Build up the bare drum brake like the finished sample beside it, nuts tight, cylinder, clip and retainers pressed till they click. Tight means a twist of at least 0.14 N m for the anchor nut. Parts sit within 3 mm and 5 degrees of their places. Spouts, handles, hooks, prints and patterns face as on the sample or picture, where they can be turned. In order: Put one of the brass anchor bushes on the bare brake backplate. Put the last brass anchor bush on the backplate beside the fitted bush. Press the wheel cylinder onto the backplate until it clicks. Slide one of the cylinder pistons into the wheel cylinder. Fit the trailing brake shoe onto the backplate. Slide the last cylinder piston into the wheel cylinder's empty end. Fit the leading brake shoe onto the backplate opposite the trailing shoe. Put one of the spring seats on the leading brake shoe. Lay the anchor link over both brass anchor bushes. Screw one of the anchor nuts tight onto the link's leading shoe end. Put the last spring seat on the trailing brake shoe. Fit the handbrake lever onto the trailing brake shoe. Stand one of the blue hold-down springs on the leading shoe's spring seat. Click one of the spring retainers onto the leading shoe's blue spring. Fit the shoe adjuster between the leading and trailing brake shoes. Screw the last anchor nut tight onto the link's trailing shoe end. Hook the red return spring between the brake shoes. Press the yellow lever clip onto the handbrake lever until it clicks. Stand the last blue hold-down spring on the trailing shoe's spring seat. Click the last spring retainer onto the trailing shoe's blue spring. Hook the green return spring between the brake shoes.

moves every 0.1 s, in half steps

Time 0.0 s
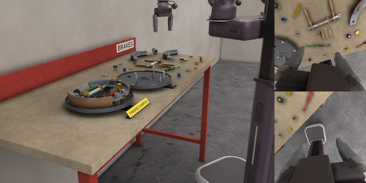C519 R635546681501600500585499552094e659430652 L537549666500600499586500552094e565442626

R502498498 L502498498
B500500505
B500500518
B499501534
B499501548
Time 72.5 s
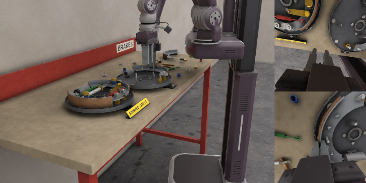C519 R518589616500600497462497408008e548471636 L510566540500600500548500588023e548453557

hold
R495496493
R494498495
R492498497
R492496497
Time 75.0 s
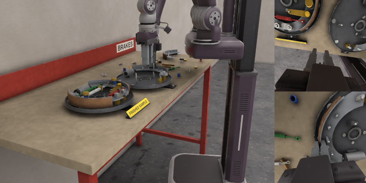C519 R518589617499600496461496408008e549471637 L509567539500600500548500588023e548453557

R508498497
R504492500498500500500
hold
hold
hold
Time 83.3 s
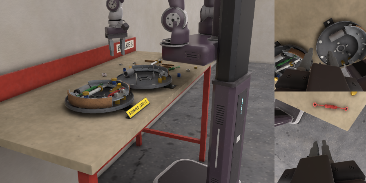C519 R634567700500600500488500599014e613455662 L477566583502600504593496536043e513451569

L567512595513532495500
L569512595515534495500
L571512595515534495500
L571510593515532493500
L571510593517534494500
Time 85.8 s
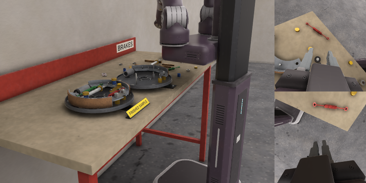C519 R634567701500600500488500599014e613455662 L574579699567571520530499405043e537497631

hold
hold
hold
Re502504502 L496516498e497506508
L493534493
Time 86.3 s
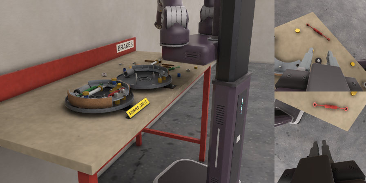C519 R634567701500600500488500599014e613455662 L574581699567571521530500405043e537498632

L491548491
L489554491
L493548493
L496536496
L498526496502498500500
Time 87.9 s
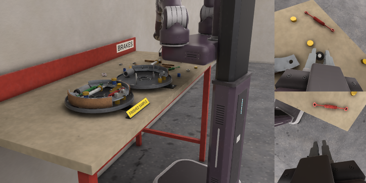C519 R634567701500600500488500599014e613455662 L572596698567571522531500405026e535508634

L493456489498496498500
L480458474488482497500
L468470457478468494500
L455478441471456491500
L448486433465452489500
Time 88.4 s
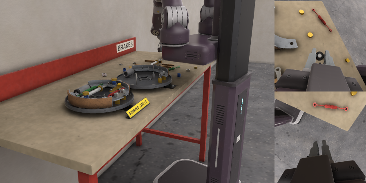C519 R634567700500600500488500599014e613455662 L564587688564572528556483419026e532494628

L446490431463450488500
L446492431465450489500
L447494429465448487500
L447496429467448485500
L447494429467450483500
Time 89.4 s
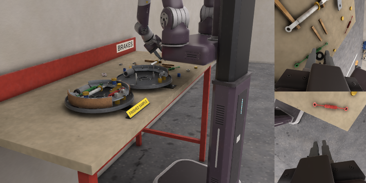C519 R634567700499600500488500599014e613455662 L536583652553575540577438515026e516475606

Re500504500 L447490429470448479500e461476466
L447492429472448479500
L447492429472448477500
L447492429474448475500
L446494431474448473500
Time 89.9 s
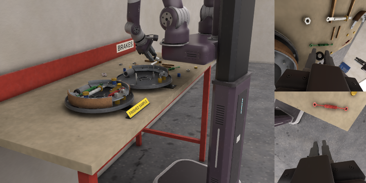C519 R634567700499600500488500599014e613455662 L520581631547575546538436567026e505470595

L444494430474448473500
L445496428474448473500
L447498429476448474500
L447500429479448472500
L447500429479448470500
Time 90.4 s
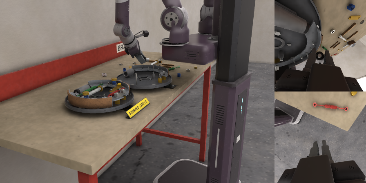C519 R634567700499600500488500599014e613455662 L505580612543574552483450585026e493469579

L447502429479448470500
L445504428479448470500
L445506428481448468500
L446506431483448468500
L446508431483448466500
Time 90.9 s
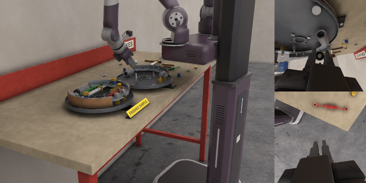C519 R634567700500600500488500599014e613455662 L490581594537572559432477570026e484471561

L448508433483450466500
L455512441485456470500
L466518455488464477500
L477530472493478487500
L487542485
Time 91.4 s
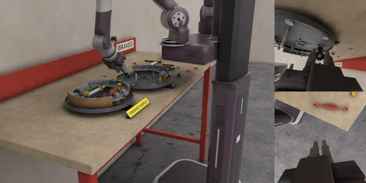C519 R634567700500600500488500599014e613455662 L480586582533570563411500546026e478477548

L495544491
L498538496
L500522500
hold
hold
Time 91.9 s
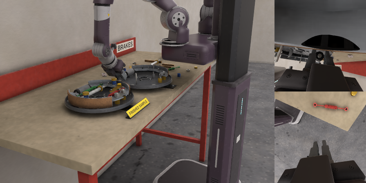C519 R634567700500600500488500599014e613455662 L480593581532571563411500546026e474485547

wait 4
L502500500
hold
hold
L500498500
hold
L500500504
L499500506
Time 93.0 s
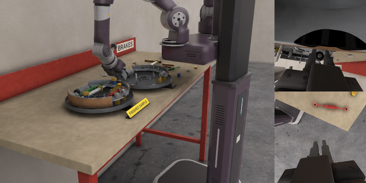C519 R634567700500600500488500599014e613455662 L480593582533571563411500546026e474485547

hold
L500498502
L502498504
L503498506
L505500509
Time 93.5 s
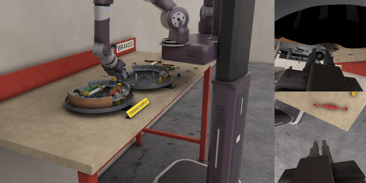C519 R634567700500600500488500599014e613455662 L480593583532571563411500546026e474485548

L505500509
L504498504
hold
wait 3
L503500506
L505500509
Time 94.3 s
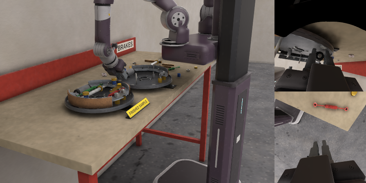C519 R634567700500600500488500599014e613455662 L481593584532571563411500546026e474484549

L507502513
L509500515
L510500519
L512500521
L514500525
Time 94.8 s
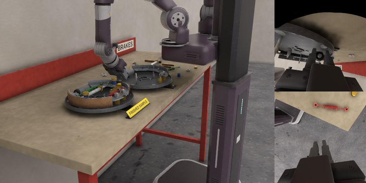C519 R634567700500600501488499599014e613455662 L481593585532571563411500546026e475484551

L510500521
L508500517502500498500
L507500515
L507500513
hold
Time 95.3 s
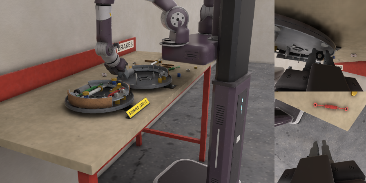C519 R634567700500600500488499599014e613455662 L482593587533571563411500546026e474484552

hold
hold
L503500506500500500510
L504496504500500500506
L504478502
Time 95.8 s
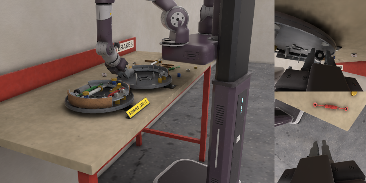C519 R634567700500600500488500599014e613455662 L483593588533571563411500546032e475484553

L500456498
L497440492496502500500
L492432483488504503500
L481446464469508507500
L471464441453512510500
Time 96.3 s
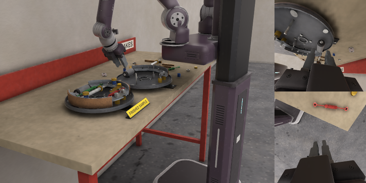C519 R634567700500600500488500599014e613455662 L480578582532581548413505550032e485468555

L459468426446510515500
L451462421446510523500
L451458423451506531500
L453458429458504536500
L463468444469502531500
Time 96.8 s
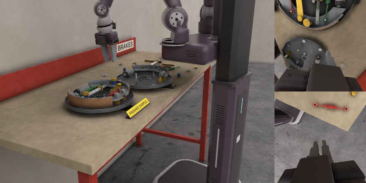C519 R634567700500600500488500599014e613455662 L468569564512599510415506552032e500454559

L473478463480500524500
L484488482491500515500
hold
L500500498
hold
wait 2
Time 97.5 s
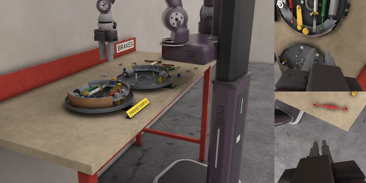C519 R634567700500600500488500599014e613455662 L465566559500600501415500552032e505452560

B500500503
B499499512
B499499525
B498499538
B497498550
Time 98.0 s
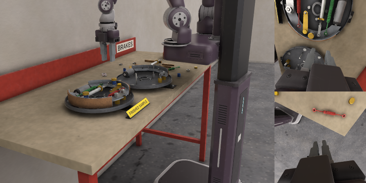C519 R626567704500600500481500598014e608455664 L468566551500600501411500546032e508452554

B497498559
B497498566
B497497570
B496497573
B496497573
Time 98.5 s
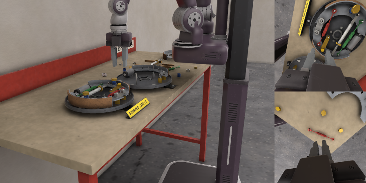C519 R598567712500600500457500590014e590455669 L483566523500600501402500522032e521452537

B497497570
B497498564
B497498556
B498498547
B498499536
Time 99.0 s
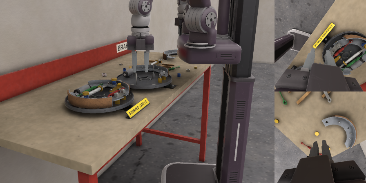C519 R571567712500600500437500578014e573455669 L503566502500600501400500498032e537452525

B499499523
B500500510
hold
hold
hold
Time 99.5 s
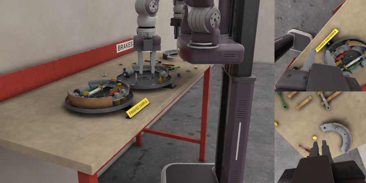C519 R566567712500600500434500575014e570455668 L507566499500600501400500494032e540452523

hold
R497492506500512500526
R493488513500524500500
R490496519500540500500
R488506525500556500500
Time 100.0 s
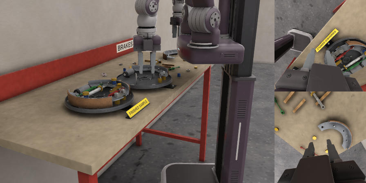C519 R564566714500600500448500586040e570455669 L507566499500600501400500494032e540452523

R487512527500562502500
R487516529500562502500
R485516529500562500500
R485516527500562500500
R485516527500562500500
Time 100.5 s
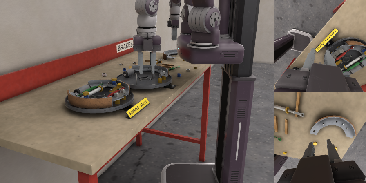C519 R561570722500600500506500600040e567460677 L507566499500600501400500494032e540452523

R485516527500562502500
R485514527500562502500
R487514527500562500500
R487516529500562500500
R485516529500562500500
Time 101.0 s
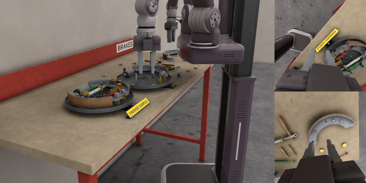C519 R557575729500600499557500582040e565465685 L507566499500600501400500494032e540452523

R485514527500562500500
R485514527502562500500
R485514527502562502500
R485512527500562502500
R487508527500562500500
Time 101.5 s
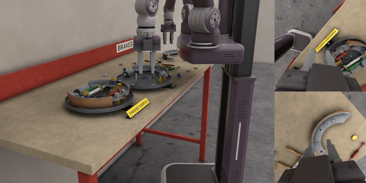C519 R552580738500600499595500530040e562471692 L507566499500600501400500494032e540452523

R487508527500562500500
R485510527500562500500
R485510527502562500500
R488512525502562502500
R488514523502558502500
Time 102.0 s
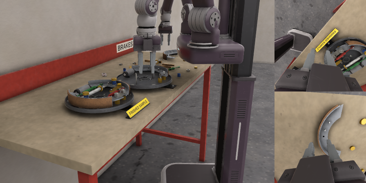C519 R549583746500600500596500471040e560477697 L507566499500600501400500494032e540452523

R490518519500544500500
R493518513500528500500
R497510506502514500500
hold
hold
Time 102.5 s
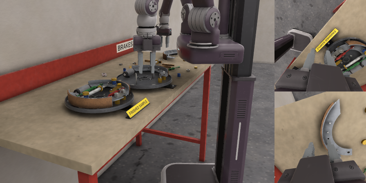C519 R547587749500600500586500448040e558481700 L507566499500600501400500494032e540452523

hold
R500498500
hold
R504508500500500500477
R512524499500498502500
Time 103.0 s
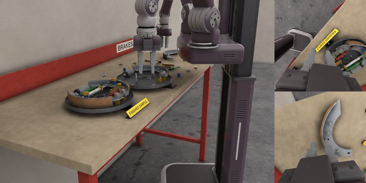C519 R547588750500600500586500449017e558482700 L507566499500600501400500494032e540452523

R514536499
R512540499
R506534499
R502524498
R500514498
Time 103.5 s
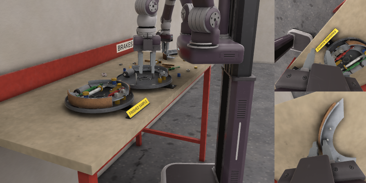C519 R549598750499600500586500449017e559488703 L507566499500600501400500494032e540452523

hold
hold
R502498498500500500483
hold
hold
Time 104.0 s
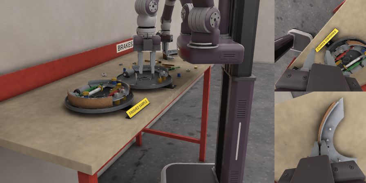C519 R549598749500600500586500449008e559489704 L507566499500600501400500494032e540452523

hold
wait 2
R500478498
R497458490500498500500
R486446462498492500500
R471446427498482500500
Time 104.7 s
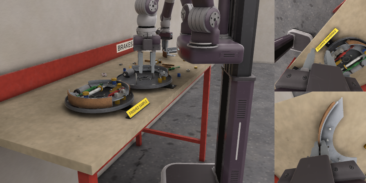C519 R548592746499600500587501451009e559483700 L507566500500600500400500494032e540452523

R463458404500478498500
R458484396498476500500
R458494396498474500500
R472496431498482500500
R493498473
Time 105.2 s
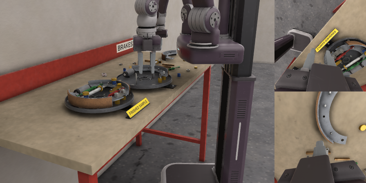C519 R538586723500600501595500470000e553471686 L507566499500600501400500494032e540452523

hold
hold
R502498502500500500540
R507492509500502500540
R518488522500506500540
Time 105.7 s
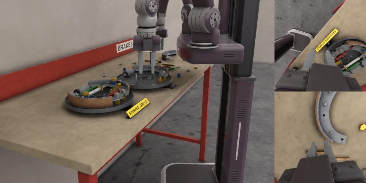C519 R538585723500600500596500470039e553470686 L507566499500600501400500494032e540452523

R534504547500512500520
R544522566500516500500
R538526560500514500500
R528520541500510500500
R514508519
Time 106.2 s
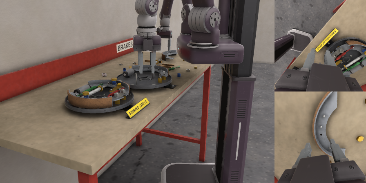C519 R547590736500600499591500459059e558477695 L507566499500600501400500494032e540452523

R506500503
hold
R500498498
hold
hold
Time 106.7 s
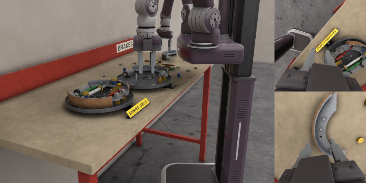C519 R547590737500600500591500459059e558478695 L507566499500600501400500494032e540452523

R507508509
R510516517502500498500
R508526517
R505530511
R504532504
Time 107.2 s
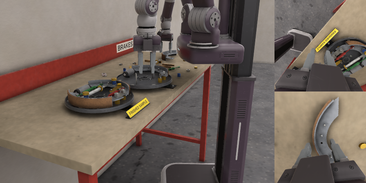C519 R549596740501600500591499459059e558483699 L507566499500600501400500494032e540452523

R502530498
R500522498
R500514498
R500506498
hold
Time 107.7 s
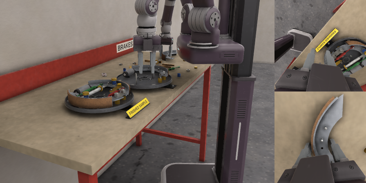C519 R549601740501600500591500459059e558487701 L507566499500600501400500494032e540452523

hold
R500498498500502500460
R500498498500502500460
R500498498500500502460
R500498498500500502490
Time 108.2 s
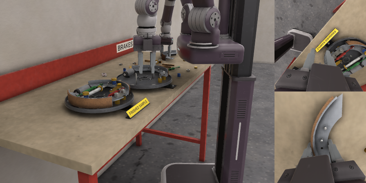C519 R549601740501600500591500459046e558487701 L507566499500600501400500494032e540452523

R502498498500500500490
R502498498500500500490
hold
hold
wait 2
R500498500502500500514
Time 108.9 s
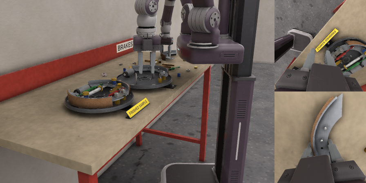C519 R549601740501600500591499458048e558487701 L507566499500600501400500494032e540452523

R500496500
R500486500
R500472498
R499458492
R497450488
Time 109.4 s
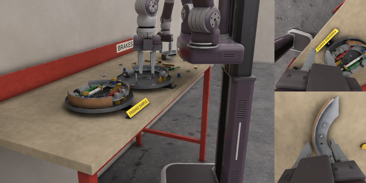C519 R549595739501600501591499459060e558483699 L507566499500600501400500494032e540452523

R496460484
R494476481498500502500
R497490488
R500496496
R500498500
